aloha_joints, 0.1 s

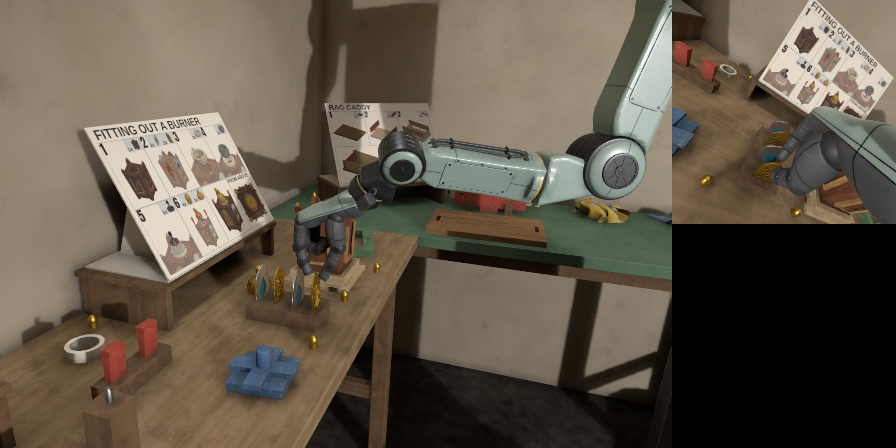R joints -15 8 90 -22 -61 34, 647 97 108, 9 -2 -100, 96 -26 9, 5, tips 19 39 148, 21 73 150, 8 53 90, -13 48 80. Torso joints 780. Base. Camera 442 909 455, 19 -94 -30, -98 -21 2
[-0.261, 0.140, 1.564, -0.385, -1.068, 0.600, 0.04, 0.019, 0.039, 0.148, 0.021, 0.073, 0.150, 0.008, 0.053, 0.090, -0.013, 0.048, 0.080, 0.780, 0.000, 0.000, 0.000]

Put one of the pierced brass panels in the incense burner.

[-0.262, 0.139, 1.551, -0.389, -1.053, 0.607, 0.04, 0.020, 0.040, 0.148, 0.021, 0.073, 0.150, 0.008, 0.052, 0.090, -0.013, 0.048, 0.080, 0.780, 0.000, 0.000, -0.001]
